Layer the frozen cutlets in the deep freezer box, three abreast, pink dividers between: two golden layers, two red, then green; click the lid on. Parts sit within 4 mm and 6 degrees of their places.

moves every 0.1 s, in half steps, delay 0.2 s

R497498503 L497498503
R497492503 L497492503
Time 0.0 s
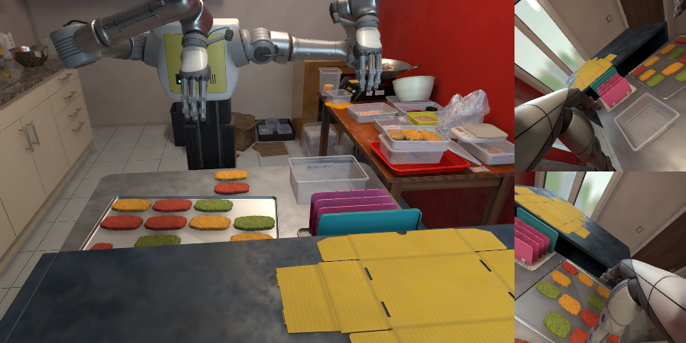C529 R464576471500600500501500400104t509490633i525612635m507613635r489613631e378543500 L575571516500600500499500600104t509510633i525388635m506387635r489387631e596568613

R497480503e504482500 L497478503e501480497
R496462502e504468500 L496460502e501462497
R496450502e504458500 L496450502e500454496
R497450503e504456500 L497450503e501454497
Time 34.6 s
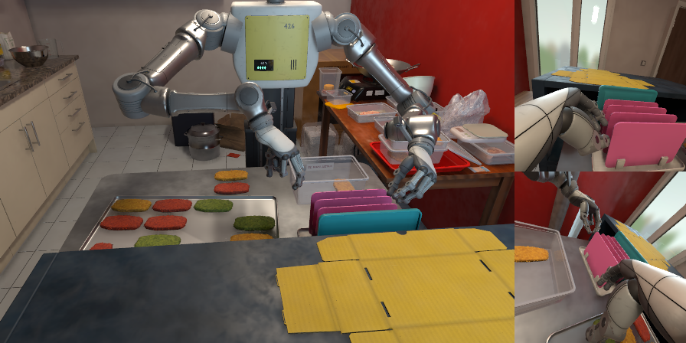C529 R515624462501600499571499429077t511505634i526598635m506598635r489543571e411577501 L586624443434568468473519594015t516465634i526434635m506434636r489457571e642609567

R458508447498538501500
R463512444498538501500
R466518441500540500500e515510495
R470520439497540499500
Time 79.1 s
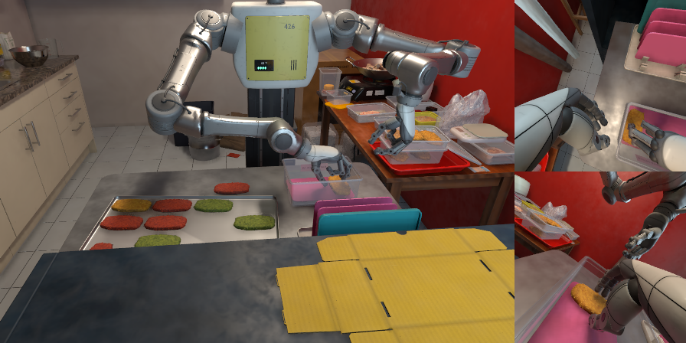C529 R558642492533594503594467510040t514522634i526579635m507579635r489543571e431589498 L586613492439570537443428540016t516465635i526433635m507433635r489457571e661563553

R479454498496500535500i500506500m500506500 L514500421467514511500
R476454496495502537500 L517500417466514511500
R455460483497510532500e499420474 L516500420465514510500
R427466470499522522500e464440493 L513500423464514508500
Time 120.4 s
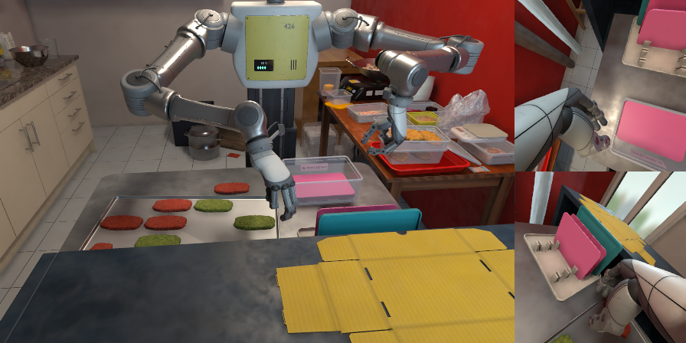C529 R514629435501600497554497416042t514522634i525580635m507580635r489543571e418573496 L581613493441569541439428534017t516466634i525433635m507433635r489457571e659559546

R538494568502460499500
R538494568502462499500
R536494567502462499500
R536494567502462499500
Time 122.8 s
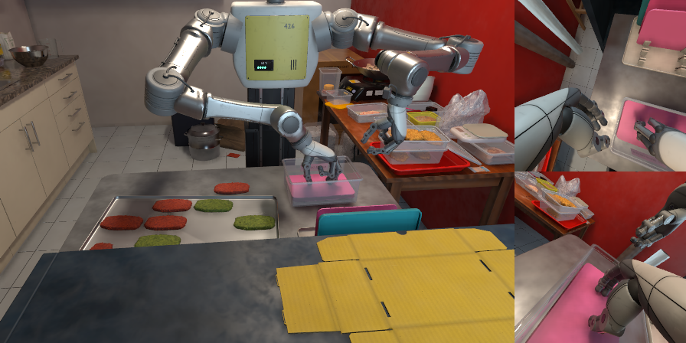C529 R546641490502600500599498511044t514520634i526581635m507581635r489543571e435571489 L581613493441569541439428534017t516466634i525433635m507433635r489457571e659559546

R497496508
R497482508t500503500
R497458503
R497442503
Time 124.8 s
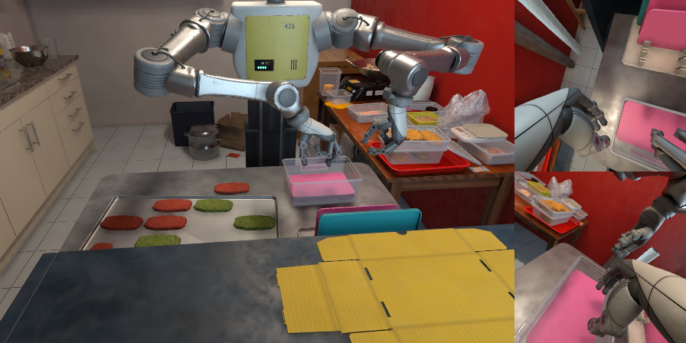C529 R542624486500600500600500503057t513515634i526588635m507588635r489543571e431557487 L581613493440569541439428534017t516466634i525433635m507433635r489457571e659559546

R460508433500540500500
R460508433499540498500
R458508433497540499500
R457508432497540499500
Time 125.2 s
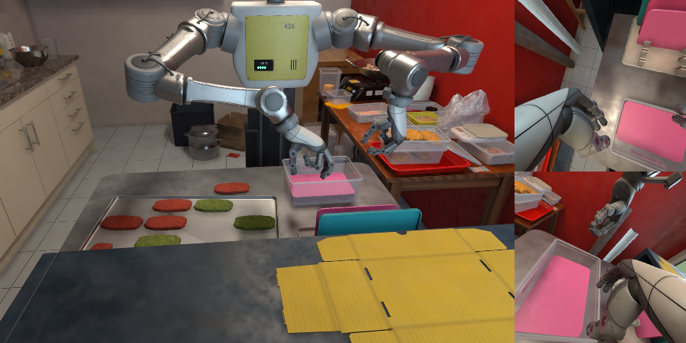C529 R534625473500600500597500476065t512510634i526591635m507592635r489543571e424561490 L581613493441569541439428534017t516466634i525433635m507433635r489457571e659559546

R460508433497540499500
R459508431498540501500
R459508431498540501500
R460506433497540499500
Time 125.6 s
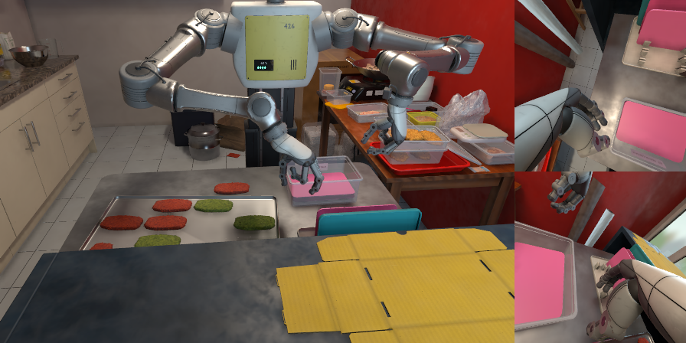C529 R526627458501600499586499449065t512510634i526591635m507592635r489543571e419567493 L581613493441569541439428534017t516466634i525433635m507433635r489457571e659559546

R460506433497540499500e500514504
R460506433497540499500
R460508433498540501500
R460508433500540500500
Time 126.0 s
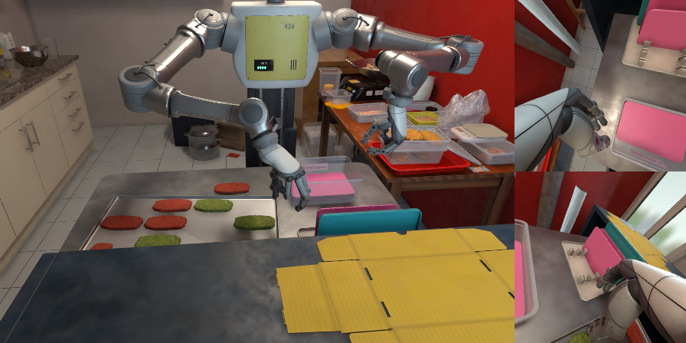C529 R518629443501600499568499426065t512510634i526591635m507592635r489543571e417570495 L581613493441569541439428534017t516466634i525433635m507433635r489457571e659559546

R460508433498540501500
R460506433497540499500
R460506433497540499500
R461508434497538499500e528504489
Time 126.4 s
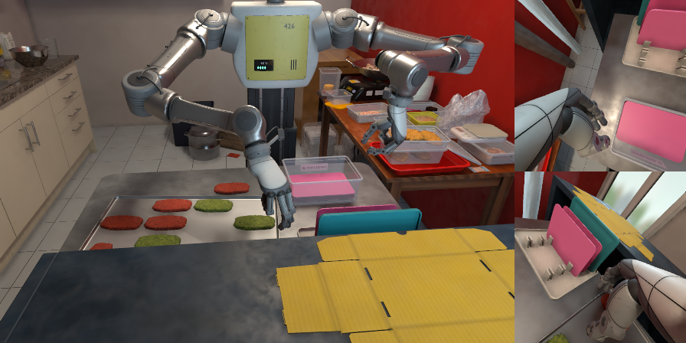C529 R510631428500600499544499410065t512510634i526591635m507592635r489543571e419573495 L581613493441569541439428534017t516466634i525433635m507433635r489457571e659559546

R461508434498538501500e533504489
R464508437498536501500e537508490
R470510445498534501500
R478520462498524501500
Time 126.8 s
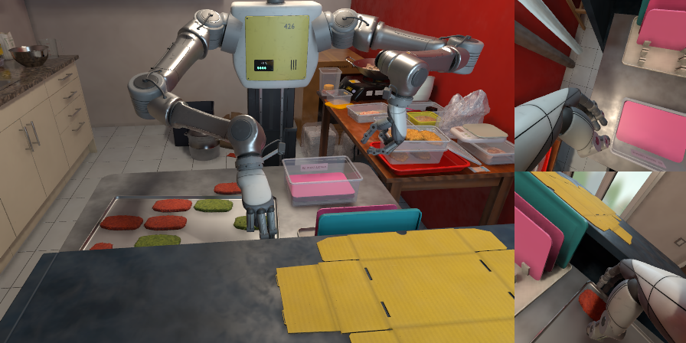C529 R502633416500600498520498402065t512510634i526591635m507592635r489543571e424575494 L581613493441569541439428534017t516466634i525433635m507433635r489457571e659559546

R485528478498514501500
R492524493
R497514499
R499506503
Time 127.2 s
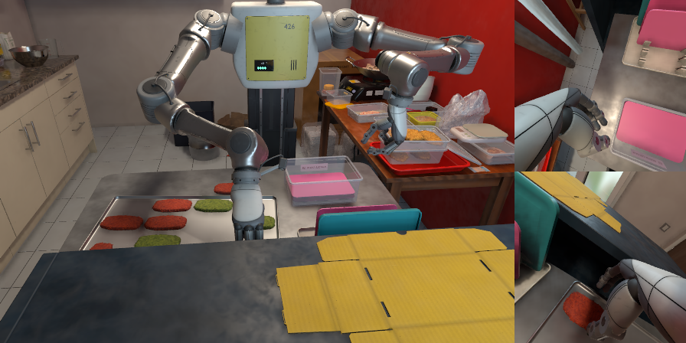C529 R497638406500600498502498400065t512510634i526591635m507592635r489543571e430578493 L581613493441569541439428534017t516466634i525433635m507433635r489457571e659559546

hold
hold
hold
R498512505499500498500t500503500i500499500m500499500
R499526507t501508500i500497500m500497500r500500498
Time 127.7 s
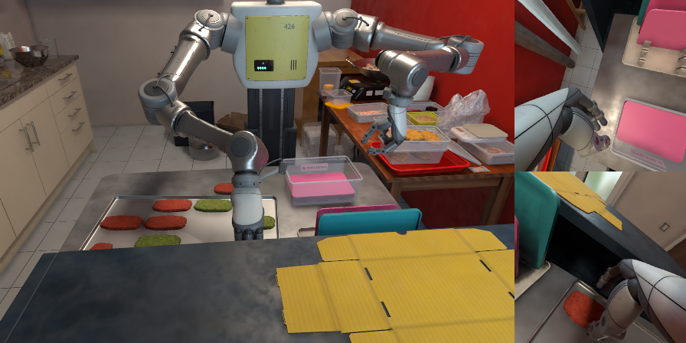C529 R497639406500600498502498400065t512510634i526591635m507592635r489543571e431579493 L581613493441569541439428534017t516466634i525433635m507433635r489457571e659559546

R497534508t500501500i500499500m500499500r499500500
R498532505t500499500i500499500m500499500r500500501
R500528504r500500501
R499522503
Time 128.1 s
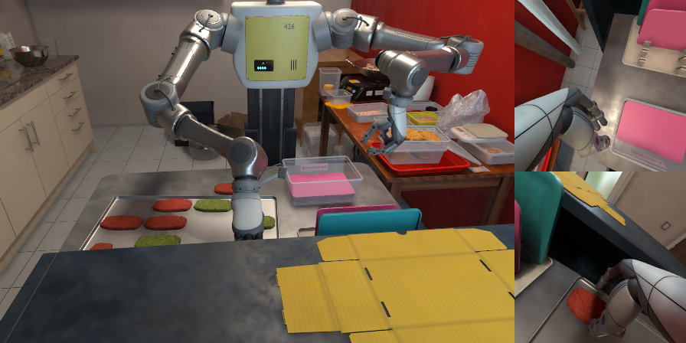C529 R497644407500600498502498400059t513515634i526589635m507590635r489543570e431582494 L581613493441569541439428534017t516466634i525433635m507433635r489457571e659559546

R499512503
hold
hold
hold
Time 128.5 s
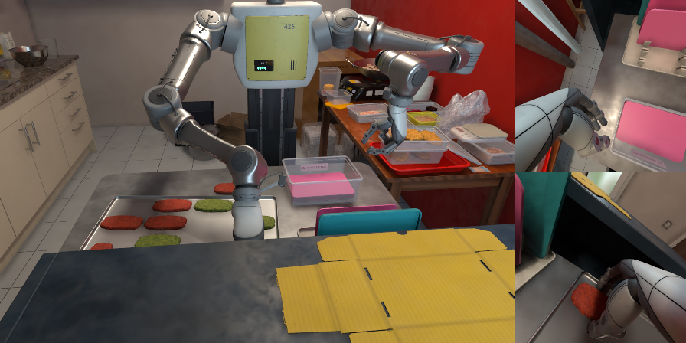C529 R498649407500600498502498400061t512512634i526589635m507589635r489543572e432584495 L581613493441569541439428534017t516466634i525433635m507433635r489457571e659559546

Rt500502500i500498500m500498500
Rt501505500i500495500m500495500
Ri500495500
Rt500501500i500495500m500499500
Rt500504500i500499500m500499500r500500499
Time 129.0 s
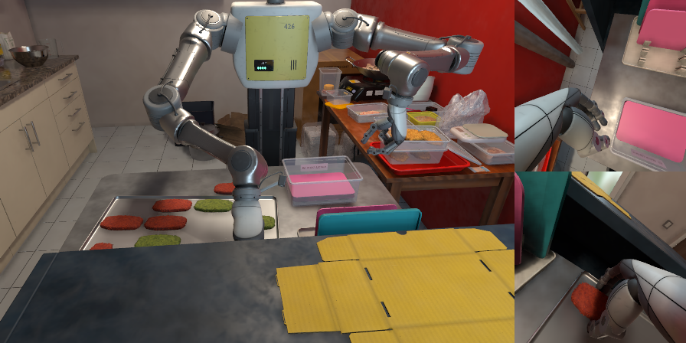C529 R498649407500600498502498400058t512513634i526587635m507588635r489543572e432584495 L581613493441569541439428534017t516466634i525433635m507433635r489457571e659559546

Rt500508500i500498500m500497500r500500497
Rt501509500r500500497
Rt501509499m500497499r500500497
R498500501t501509499i499497499r500500497
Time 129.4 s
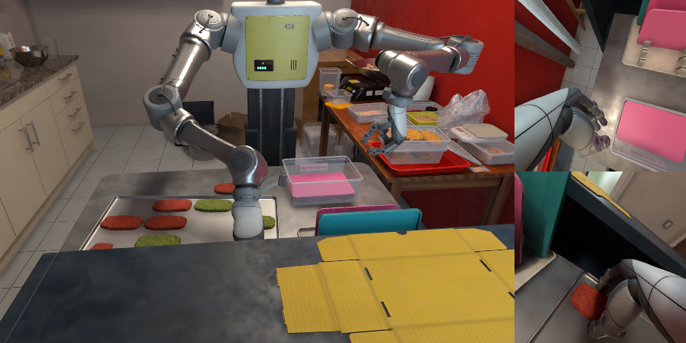C529 R498649407500600498502498400057t512513634i526586636m507586635r489544570e432584495 L581613493441569541439428534017t516466634i525433635m507433635r489457571e659559546

R498498501t501509499m500496499r500500497
R498494501t501509500r500500497
R497476503e496484495
R498456505t500509499i500496500r500501498e490474492
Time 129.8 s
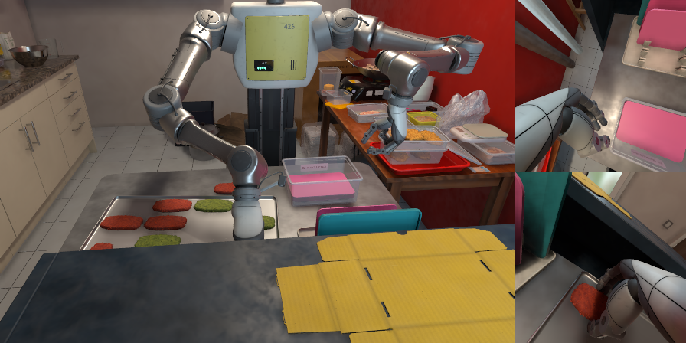C529 R498649407500600498502498400056t513513634i525586635m507586635r489544566e432584495 L581613493441569541439428534017t516466634i525433635m507433635r489457571e659559546

R499440512499496498500e482470491
R500436520500492500500e478470495
R504436529500486500500t500508499r500501498e472470497
R508448541500482500500e470474501
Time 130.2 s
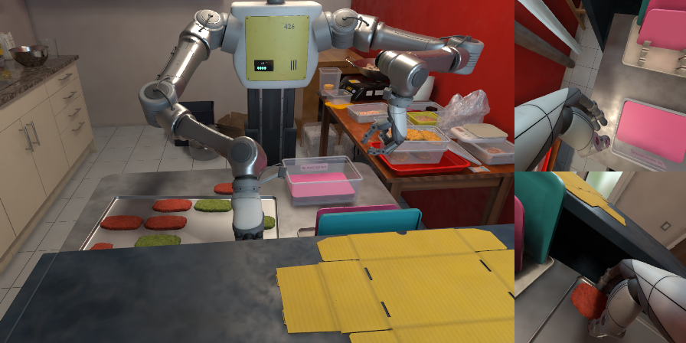C529 R498642408501600497503497400056t513514634i526586635m507586635r489544563e429580494 L581613493441569541439428534017t516466634i525433635m507433635r489457571e659559546

R509460553500476500500
R510466564500470500500
R512472574502464499500
R515472579502462499500
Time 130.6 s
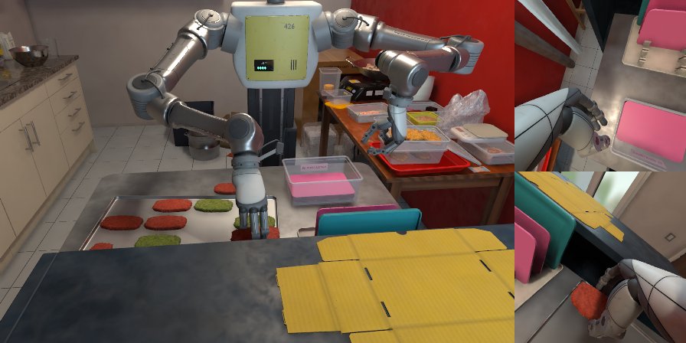C529 R499631415501600496515496401056t513514634i526586635m507586635r489545562e422575495 L581613493440569541439428534017t516466634i525433635m507433635r489457571e659559546

R520474581503460501500
R522478580503460501500e470474507
R529480577502460499500e478476504
R533486575502460499500t500508500e487482501
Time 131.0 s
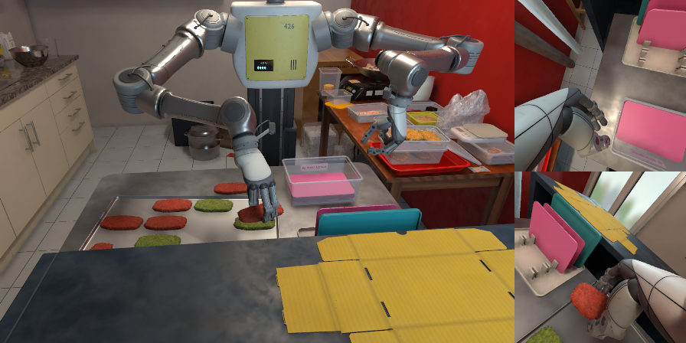C529 R502626429501600497537496407056t513514634i526586635m507586635r489545561e412571498 L581613493440569541439428534017t516466634i525433635m507433635r489457571e659559546

R541490574500460500500e498486496
R546492571500460500500
R553496568502460499500t500509499
R559498565502460499500
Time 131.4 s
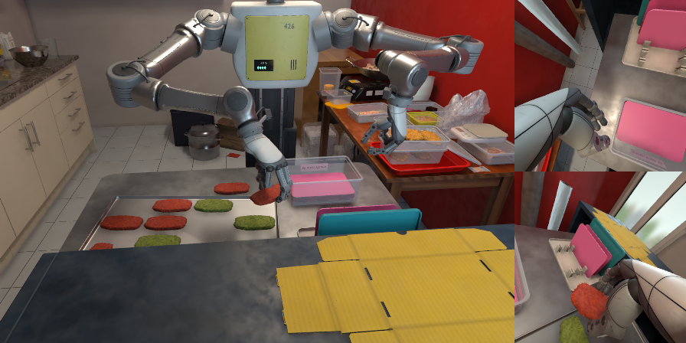C529 R509622444502600497562497421056t513514634i526586635m507586635r489545561e409567499 L581613493441569541439428534017t516466634i525433635m507433635r489457571e659559546

R559502565502462499500
R559500565500462500500t500508499
R558500564500460500500t500508499
R558500564502460499500t500508500
